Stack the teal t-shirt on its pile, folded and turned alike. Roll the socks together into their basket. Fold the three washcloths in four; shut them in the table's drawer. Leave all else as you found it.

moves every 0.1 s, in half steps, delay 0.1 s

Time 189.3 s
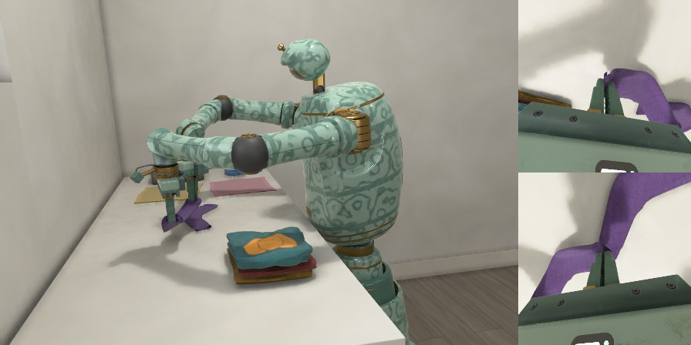C513 R439598602496600494558508581003e463531672 L432599550499600504467495594004e492547504

R493498578502494500500 L504498578502494500500
R493498578502494500500 L504498576502494502500
R493498578500494500500 L504498576500494502500
R495500578500494498500 L504498576500494500500
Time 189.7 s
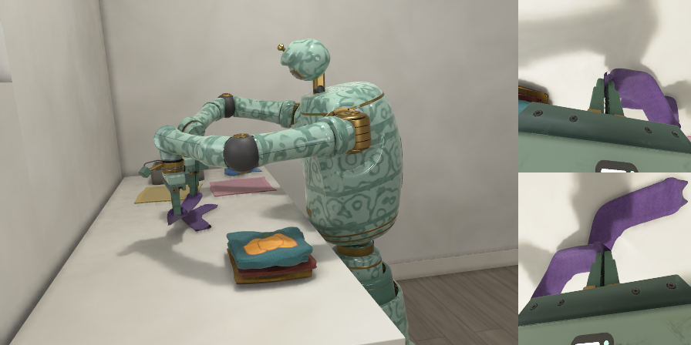C513 R437598619496600494555508583003e466530686 L433599567498600505463495593004e487548513

R495500578500494498500 L504498578500494500500
R493498578502494500500 L504498578500494500500
R493496578502494500500 L504498578502494500500
R493498578500494498500 L504498576502494500500
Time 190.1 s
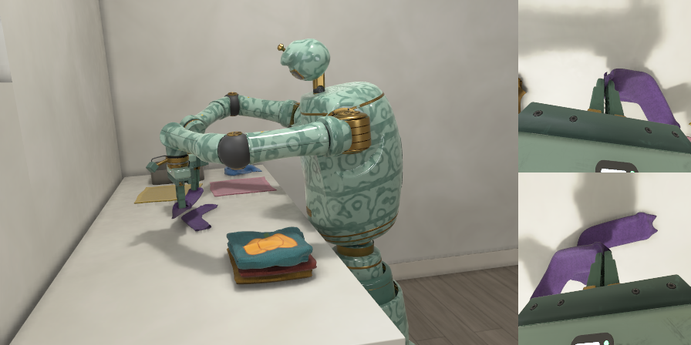C513 R436598636496600494551507586003e471529700 L433599583498600504459495591004e483548525

R494498574500494498500 L505498572500494502500
R494498562502494500500 L503496559500496502500
R497498542 L503498541
R499498520 L503498521502498500500
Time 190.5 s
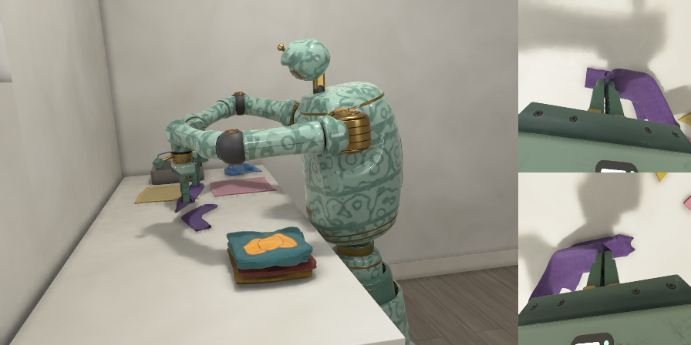C513 R434597650497600494547507588003e478530710 L434599597498600505455495589004e481548537

L501500506
hold
hold
hold
hold
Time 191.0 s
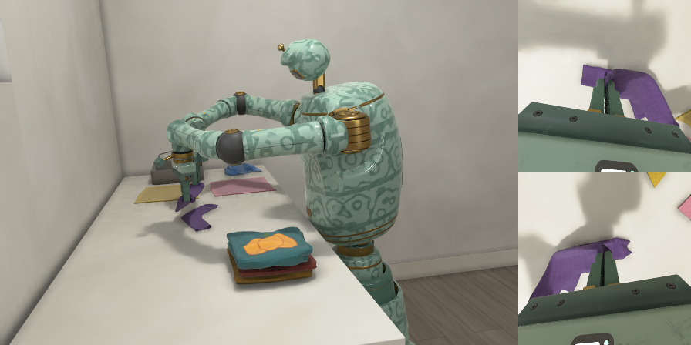C513 R434597652497600494547507588003e479530712 L434599599498600505455494589004e480548539

R503506496 L502504498e500510500
R503514494 L503512496
R505522493500498500500 L505522495498500500500
R508526491 L507526495
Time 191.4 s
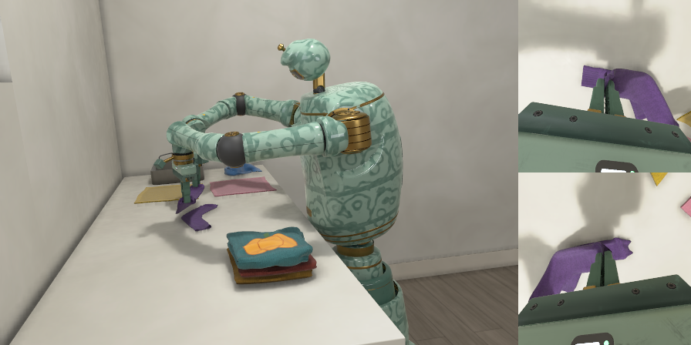C513 R434599651497600494547507588003e478530711 L434601598498600505455494589004e480549539

R509526491 L509526497
R511526494 L511526498
R511528496498500500500 L511528498
R511526498 L510526500
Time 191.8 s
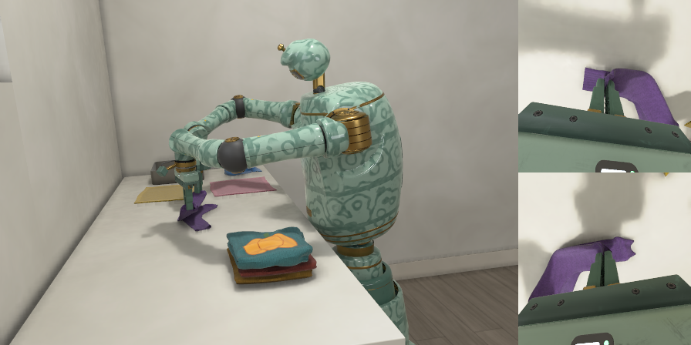C513 R436605649497600494547507588003e477533711 L436607598498600504455495589004e481553538

R514526500 L514526500
R516524501 L516526501
R518524501 L516526501
R516524503 L516524503
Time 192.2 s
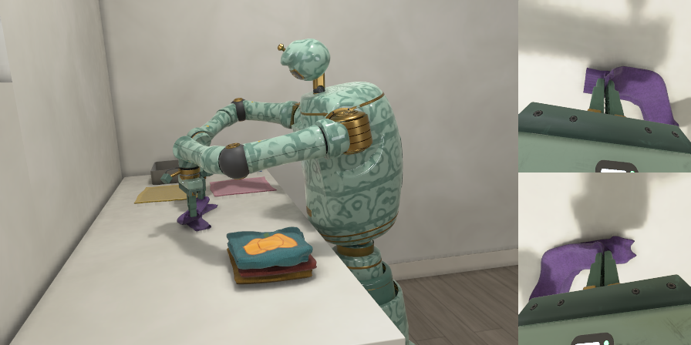C513 R439611649497600493547507588003e477536712 L439613598498600504455495589004e482557536

R516526503 L516524503
R516524503 L516524503
R514518502 L512520502
R508512501 L508512501
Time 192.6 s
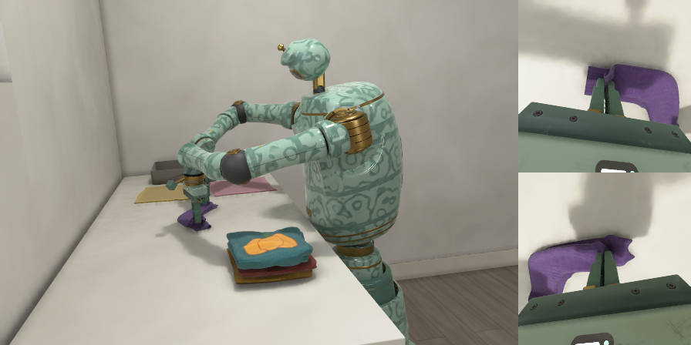C513 R442617650497600493547507588003e478539712 L442618598498600504455495589004e483560535

R506506501 L506506501
hold
hold
hold
R504500499500500500510 L506498501500500500505
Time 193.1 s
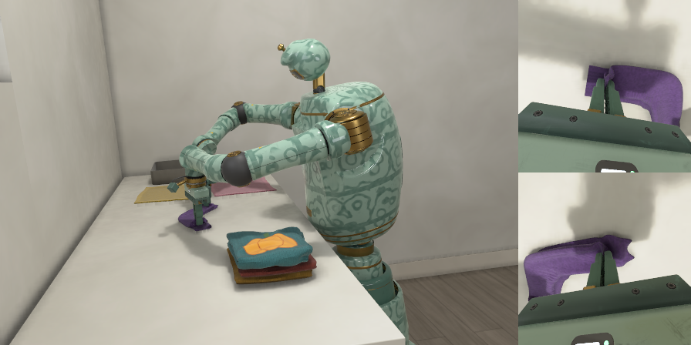C513 R443618650497600493547507588003e478540713 L442619598498600504455495589004e483562535

R509498497500500500530 L510498502500500500527
R510494502 L508494499
R507488505500500500508 L507488495500500500503
R508480513 L508476485
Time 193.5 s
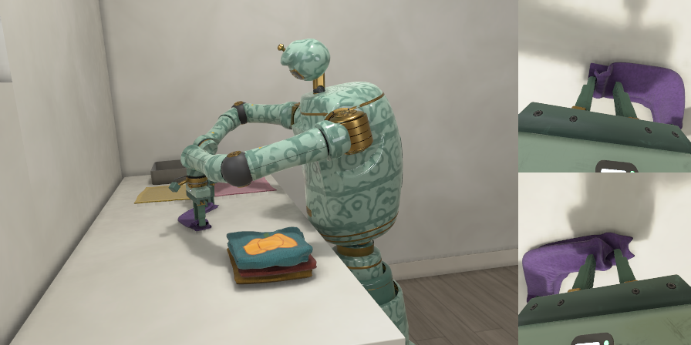C513 R444617650497600493547507588033e479540713 L444619598498600504455495589031e483562534

R509470518500500500504 L510464475
R508468515 L511458471
R505474509500500500505 L510458475
R501480504 L508460475
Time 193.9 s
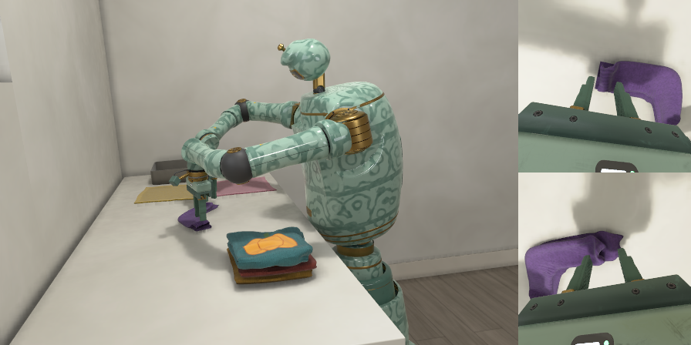C513 R445612653497600493547507588045e482537717 L445612594497600504455495589035e483558529

R500484502 L508462475
R500488500 L509464471498504500500
R500492500 L509466469498506498500
R500494500 L511468469496508497500
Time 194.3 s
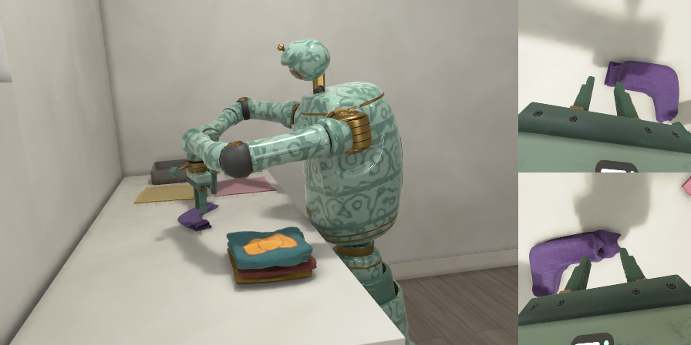C513 R445609654497600493547507588050e483536718 L447604588497600504456495590035e484553523

R500494500 L512470465496508497500
L512472463496510499500
R502496498 L512472461496510499500e511486469
L514474462498508498500
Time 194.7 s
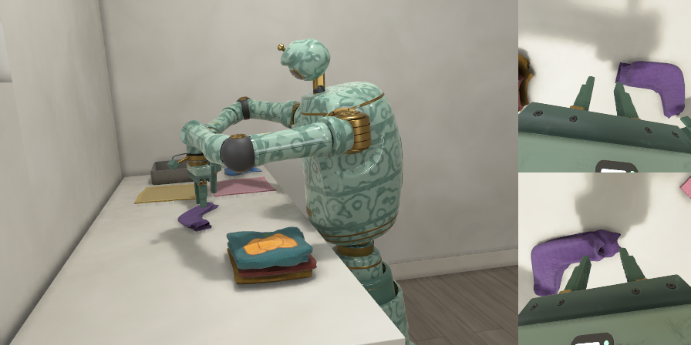C513 R445608654497600493547508588050e483535718 L449598581499600502462498592035e485548517

L514476462498508498500
L511482467498508498500
L510488477
L504494488498502500500
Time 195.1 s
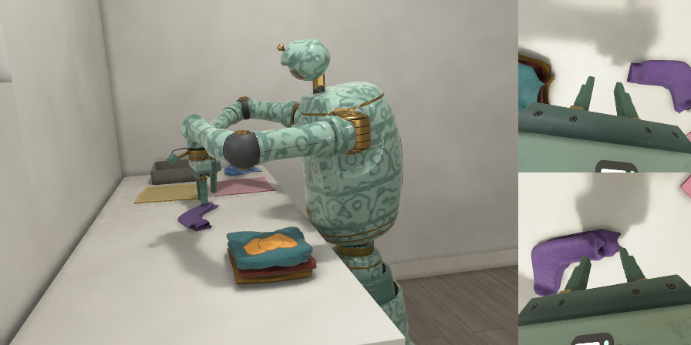C513 R445608653497600493547508588050e483535718 L451593573500600501467499595035e488545511

hold
hold
hold
R498504498500498500503 L502498500
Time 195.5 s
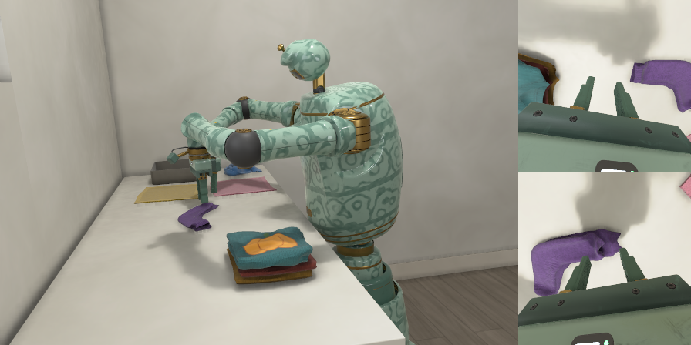C513 R445608653497600493547507588050e483535718 L452593572500600500468500595035e489544510

R494512497502498500506
R492520497
R494524497
R498528498
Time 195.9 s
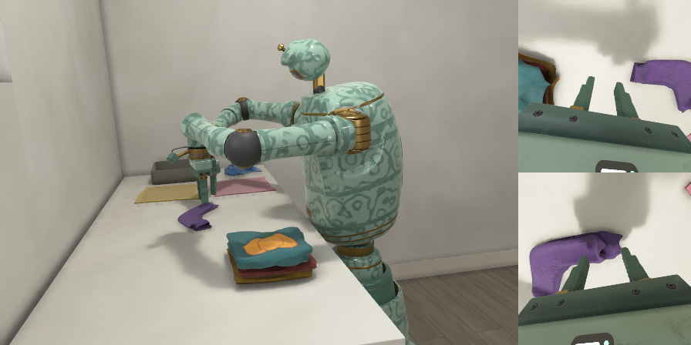C513 R444610653497600494546507588056e481536716 L452593572500600500468500595035e489544510

R502530500
R502524500
R502516500
hold
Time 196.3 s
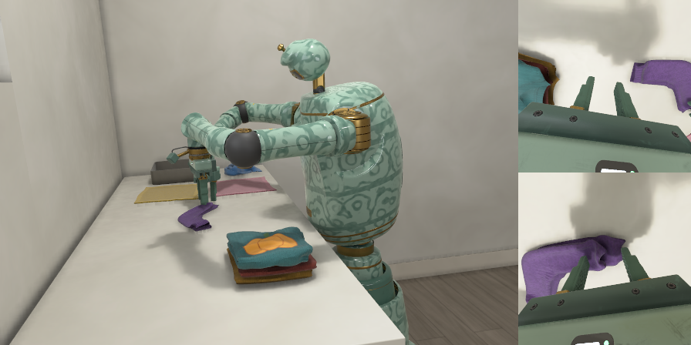C513 R444616653497600494546507588056e480539715 L452593572500600500468500595035e489544510

hold
hold
R502500500
R500502500
R500504500
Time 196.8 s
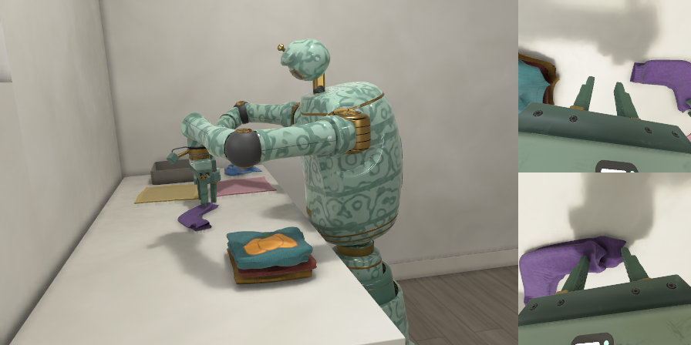C513 R444617653497600494546507588056e480540715 L452593572500600500468500595035e489544510

R502504500
R502504500
hold
R500502498
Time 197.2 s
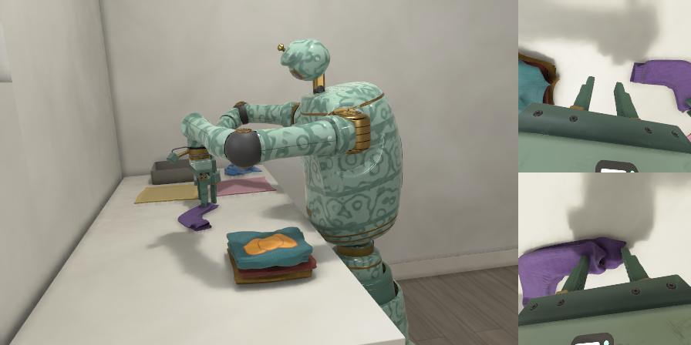C513 R444619653497600494546507588056e480540715 L452593572500600500468500595035e489544510

R500504498
hold
R502502500
R502504500
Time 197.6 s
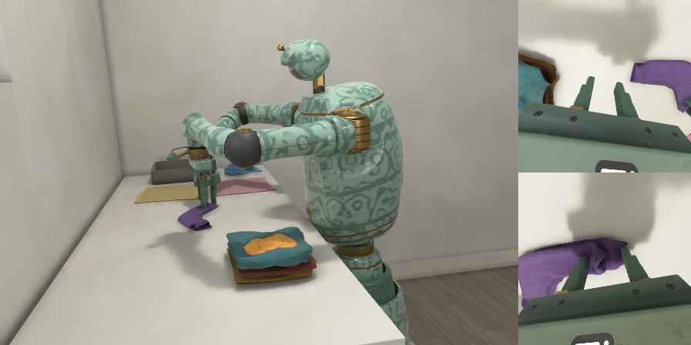C513 R444619652497600494546507588056e480541715 L452593572500600500468500595035e489544510

hold
R500504500500498500495
R498504498
R499502496500500500492
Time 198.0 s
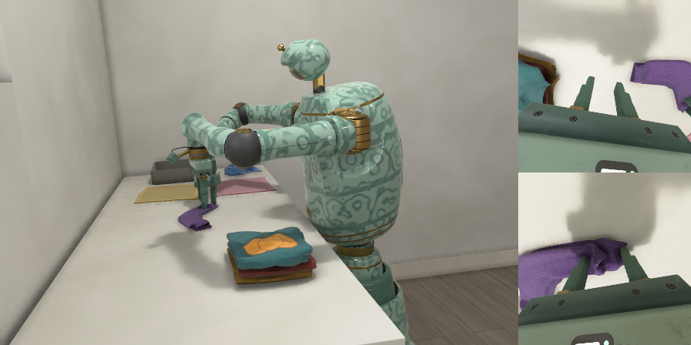C513 R444620652497600494546507589051e480541715 L452593572500600500468500595035e489544510

R499502496
R499502496500500500495
R499502496
R499502496500500500495
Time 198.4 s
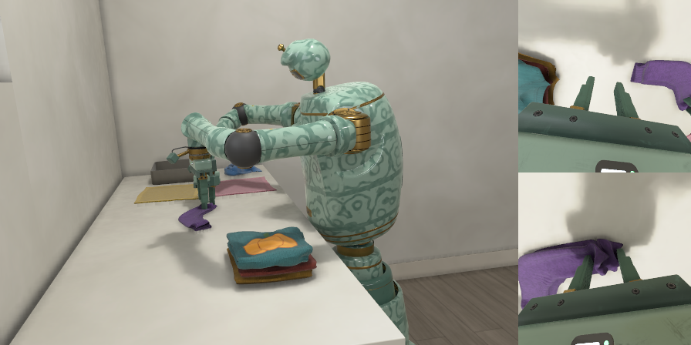C513 R443620651497600494546507589041e479541714 L452593572500600500468500595035e489544510

R499502496
R499504496500500500495
R499504494
R499502496500500500495
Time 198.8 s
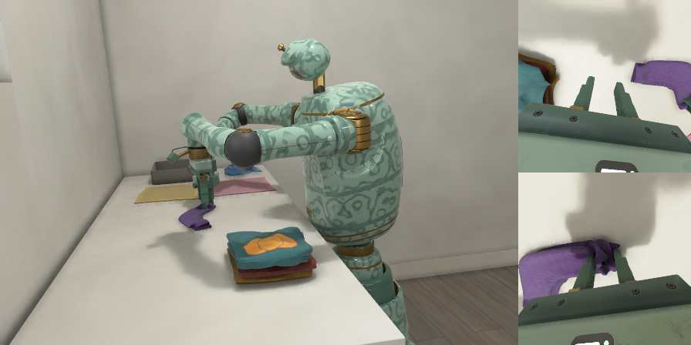C513 R443620651497600494546507589031e478541713 L452593572500600500468500595035e489544510

R499502496
R499504496500500500496
R499504496
R499502496500500500495
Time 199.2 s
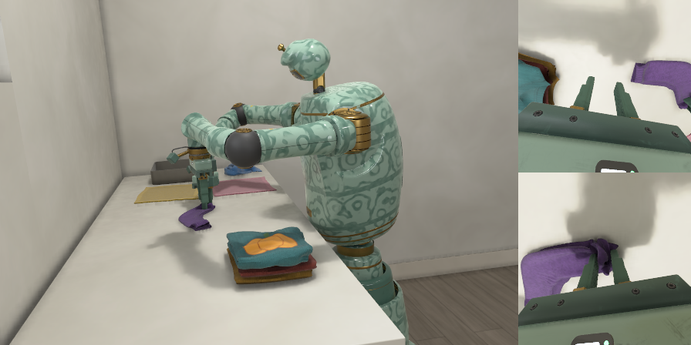C513 R443620650497600494546507589022e478541712 L452593572500600500468500595035e489544510

R499502496
R499504496500500500495
R499504496
R497502493500500500494
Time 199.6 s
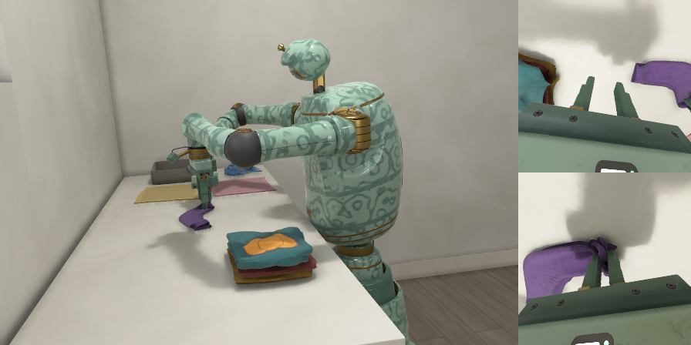C513 R442620649497600494546507589013e477541712 L452593572500600500468500595035e489544510

R497502491500500500494
R497504493
hold
hold
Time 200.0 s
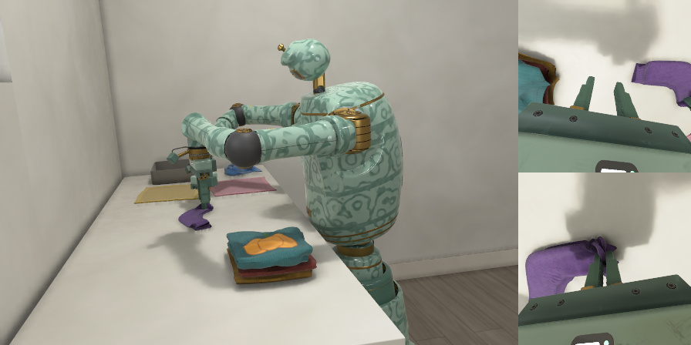C513 R441620648497600494546507588007e476541710 L452593572500600500468500595035e489544510

R500502500
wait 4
R500500500507500497500
R500496500513500494500
R500490498518500491500
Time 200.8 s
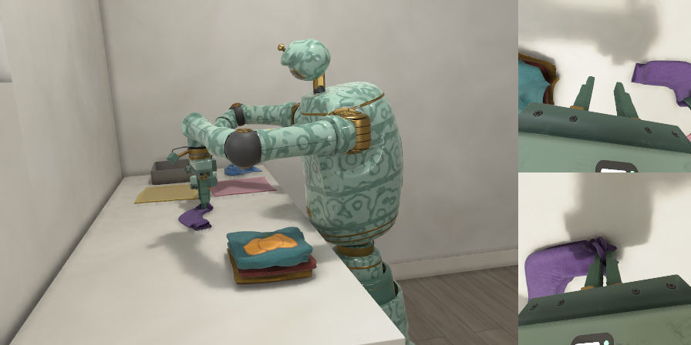C513 R441620648498600497546504589007e476541710 L452593572500600500468500595035e489544510

R500486498522500489500
R498484498524500488500
R498486498524500488500
R497488495524500488500
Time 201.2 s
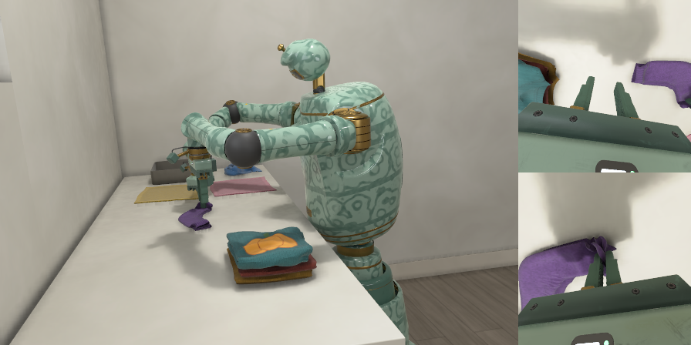C513 R441618647507599512546486588007e471537701 L452593572500600500468500595035e489544510

R497488495526500488500
R497490495526500488500
R497490493524500488500
R495492491524500488500
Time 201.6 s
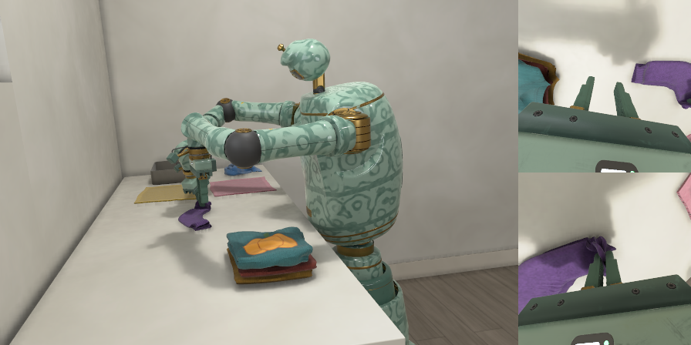C513 R441616646516594530543466583007e466534688 L452593572500600500468500595035e489544510

R495492491524500488500
R495492491524500488500
R495494491524500490500
R495496491526500490500
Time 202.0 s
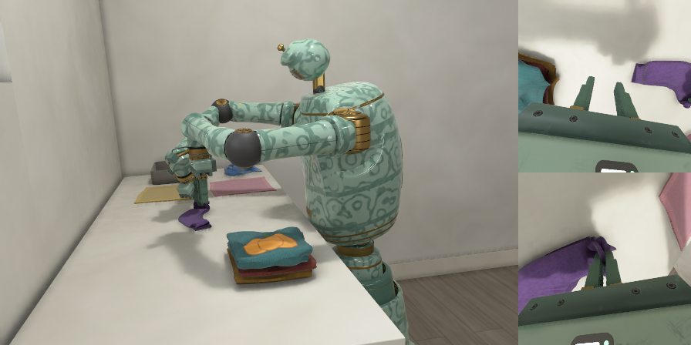C513 R439614644525585546539448576006e463534673 L452593572500600500468500595035e489544510

R494498489526498488500
R494500489524498488500e501532431
R496504489524500490500e504542438
R497504491520500491500e507536446
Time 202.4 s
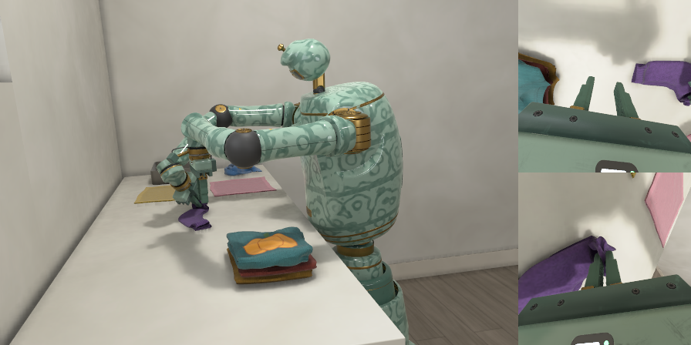C513 R438614642532573560533432565006e462538657 L452593572500600500468500595035e489544510

R497502493513500494500e506526461
R499500496
hold
hold
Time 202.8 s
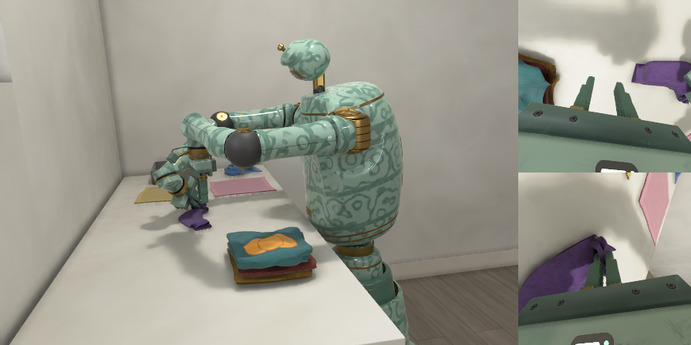C513 R438615640535567566531426559006e463543649 L452593572500600500468500595035e489544510

hold
R500496500502500500511
hold
R494496487
R488498474498498500500
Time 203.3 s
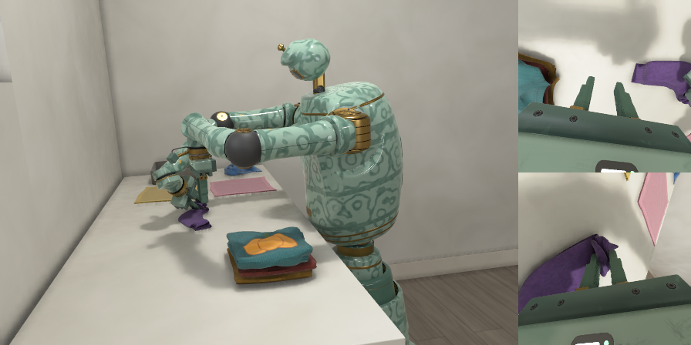C513 R437615640535566566531425559017e463543649 L452593572500600500468500595035e489544510

R483500465493498503500
R482500463489500506503
R485496469482500509500
R491492480478500513508
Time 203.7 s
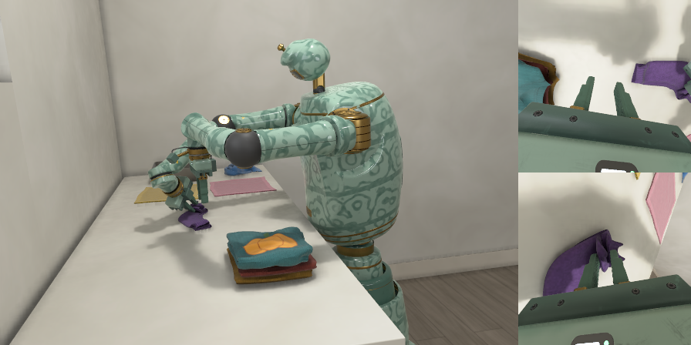C513 R434615633533571562533430563020e465546643 L452593572500600500468500595035e489544510

R495484491473500516500
R499478496469500515508
R502474498467500515500
R504474501467500515506
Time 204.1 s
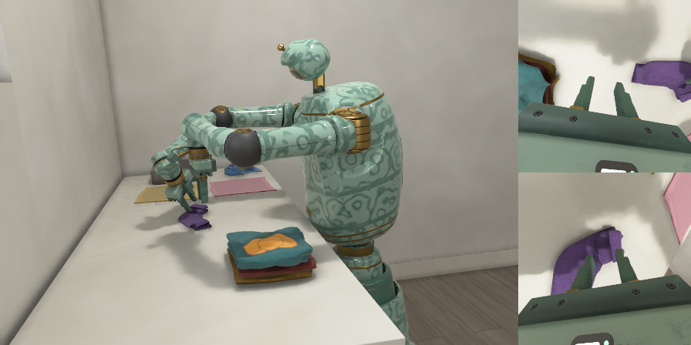C513 R433611631524585547539448576036e462539655 L452593572500600500468500595035e489544510

R504478503469500515500
R503484505471500514505
R507488509476500512500
R510490516478500511505
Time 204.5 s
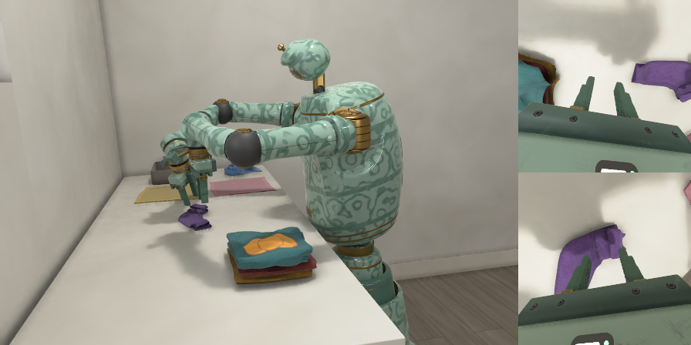C513 R433607631513595527544470585047e463534673 L452593572500600500468500595035e489544510

R511492520478500509500
R512492524478500509505e520516578
R514494529478500509500e525518581
R515494531478500511505e530512578
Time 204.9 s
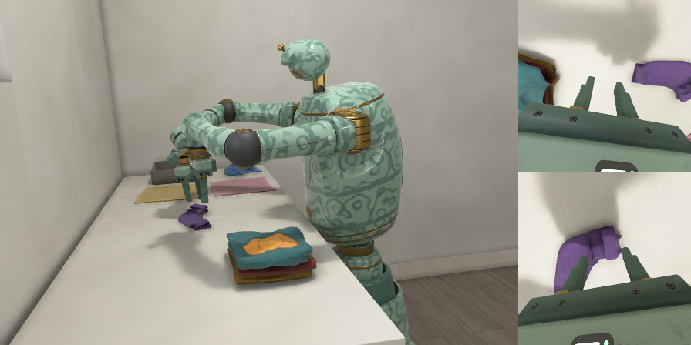C513 R435605636505599511545487588057e466535689 L452593572500600500468500595035e489544510

R517494533478500511500
R519496535480500509503
R517498531485500506500
R513498522489500504500
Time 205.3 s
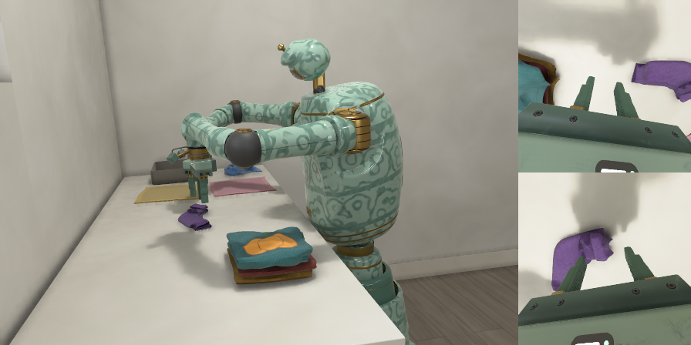C513 R438604643497600496545504589065e474538706 L452593572500600500468500595035e489544510

R506498511493500503500
hold
hold
hold
hold
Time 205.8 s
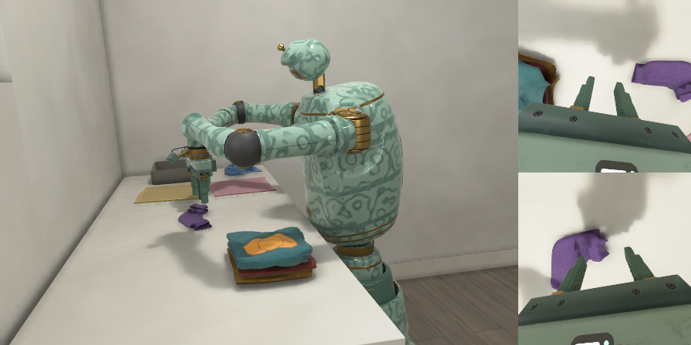C513 R439604645496600492545509589065e477539712 L452593572500600500468500595035e489544510

R501504496
R500510490500500500496
R499516484498500500500
R499520482498498502500
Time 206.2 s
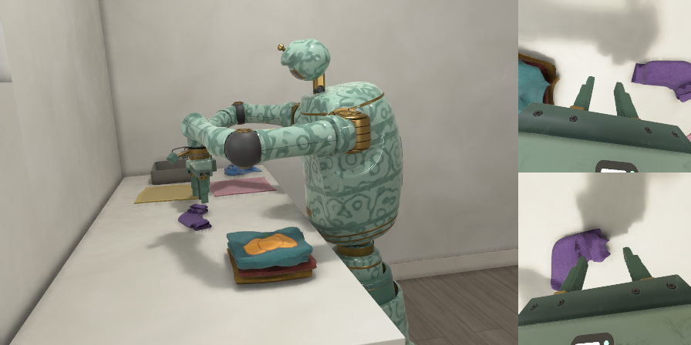C513 R439605644496600492545509589061e477539711 L452593572500600500468500595035e489544510

R500516486
R500512490
R499506494498500500500
hold
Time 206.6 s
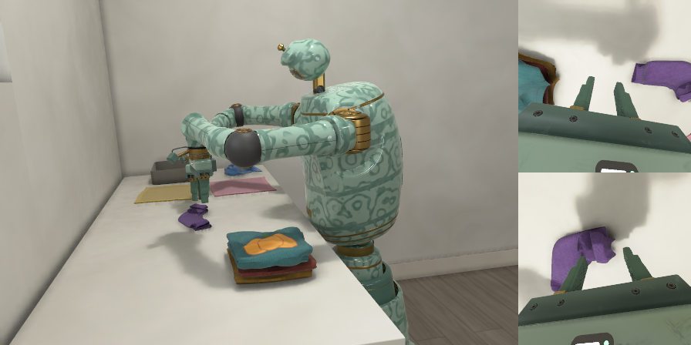C513 R439609641495600491545510589061e475542709 L452593572500600500468500595035e489544510

R502498500
hold
hold
R500502500
R500508500
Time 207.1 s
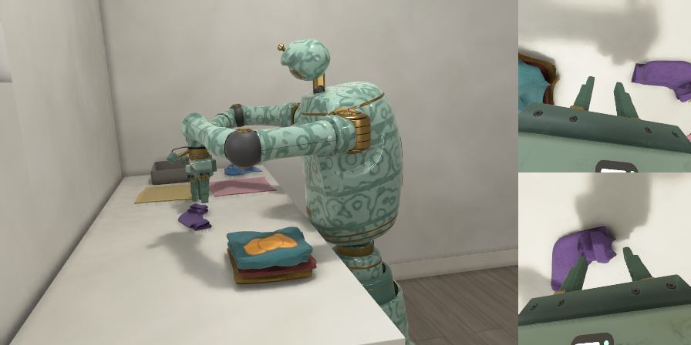C513 R439609641495599491545510589061e475542709 L452593572500600500468500595035e489544510

R502510500
R502510500
R502510500
R502510500
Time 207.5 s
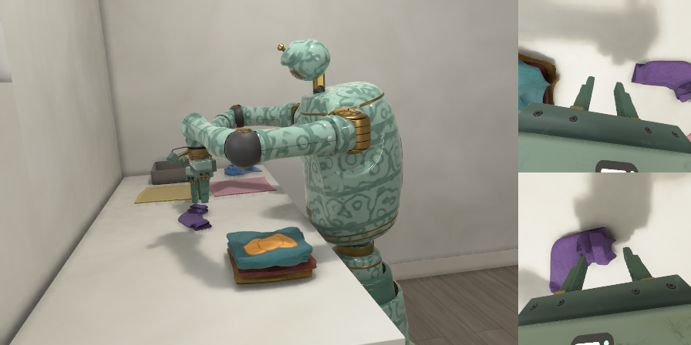C513 R439611641496599491545510589061e475543709 L452593572500600500468500595035e489544510

R502508500
R500508500
R500510500
R502510500
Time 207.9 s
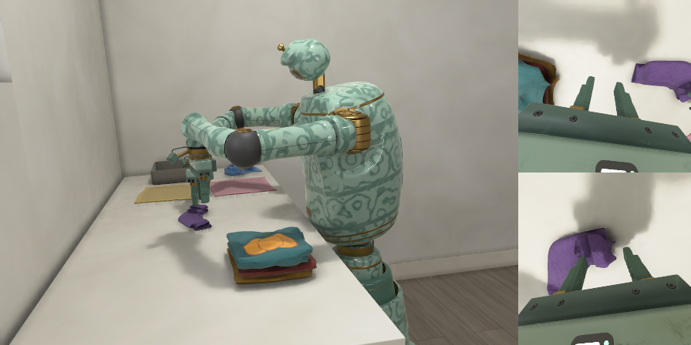C513 R439613641496599491545510589061e475544708 L452593572500600500468500595035e489544510

R502510500
R502508500
R502510498
R502510498
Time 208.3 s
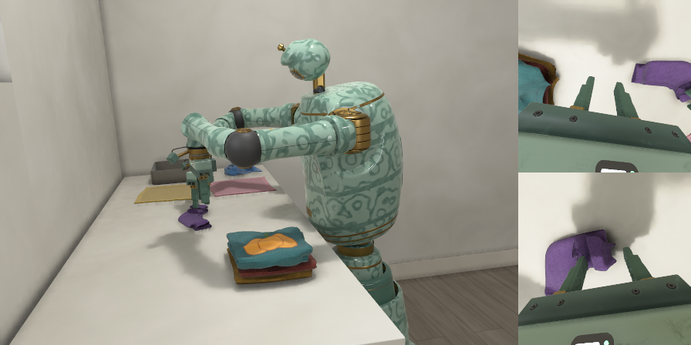C513 R439615641495599491545510589061e475545708 L452593572500600500468500595035e489544510

R502510500
R500508500
R500508500
R502510500
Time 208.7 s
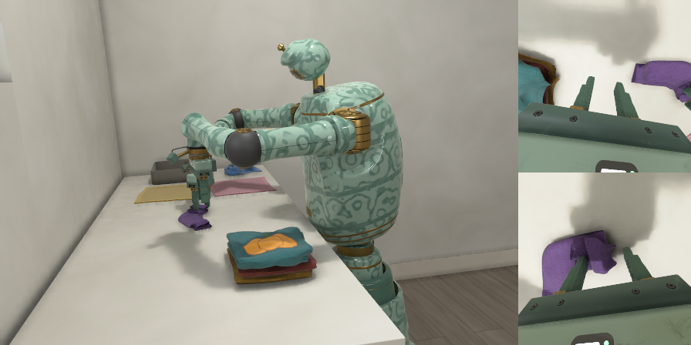C513 R439618641496599491545510589061e475546708 L452593572500600500468500595035e489544510

R502510500
R502510500
R500510500
R500508500500498500500
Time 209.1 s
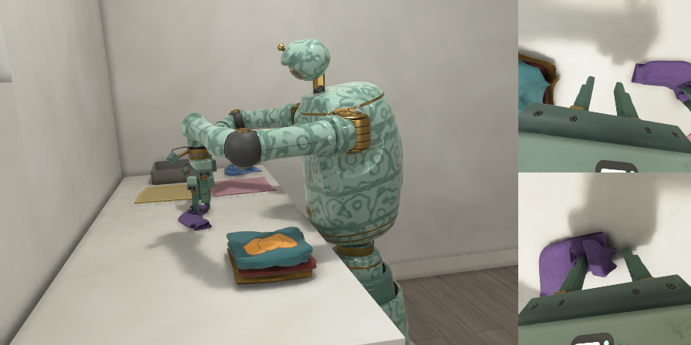C513 R439620641495599491545510589061e475547708 L452593572500600500468500595035e489544510

R500498500500500500500
hold
hold
R502500500
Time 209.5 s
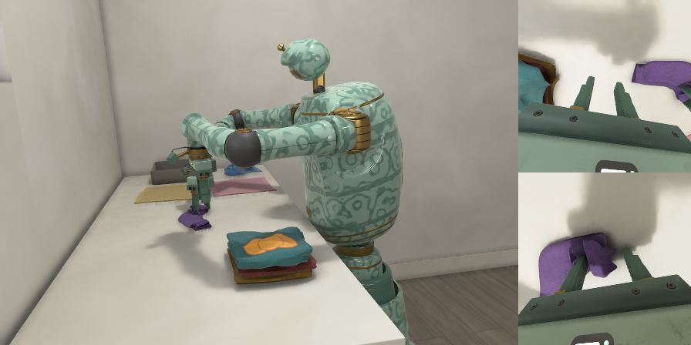C513 R439620641496599491545510589061e474547708 L452593572500600500468500595035e489544510

hold
hold
R500500498502498500494
R499500496504498499488
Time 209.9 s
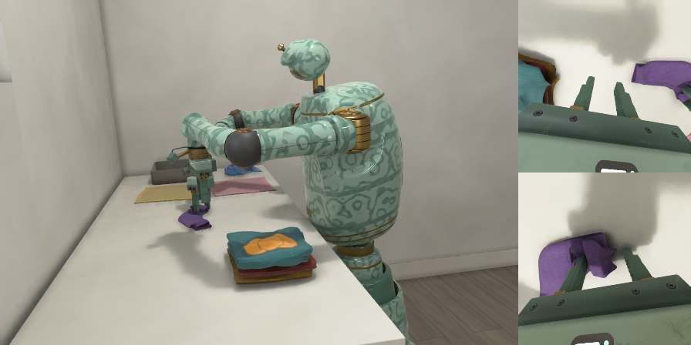C513 R439620641495599491545510589061e474548708 L452593572500600500468500595035e489544510

R497500493
R497500493500500500494
R497500493
R499500494500500500495
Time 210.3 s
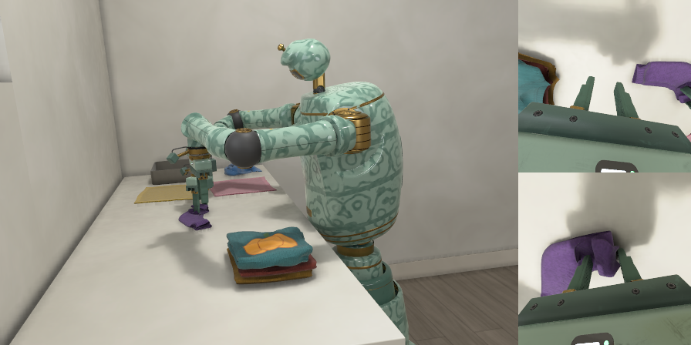C513 R438620640496600492544509589043e473547706 L452593572500600500468500595035e489544510

R499498494504500499500
R497498495509500495496
R497498495515500494500
R499496496520500491496
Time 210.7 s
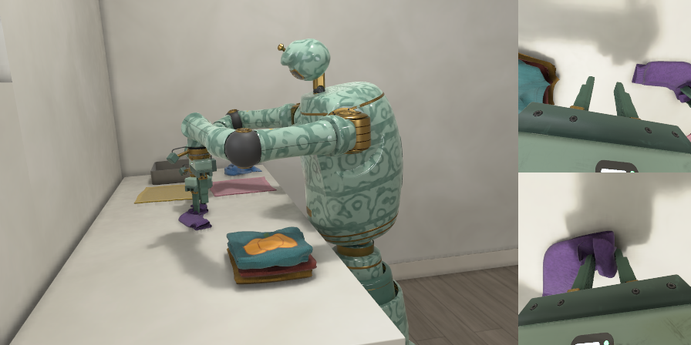C513 R438620639497600495544506589034e472547703 L452593572500600500468500595035e489544510

R499494496524500488500
R496494497529500486497
R496494497531500487500
R498494498531500487497
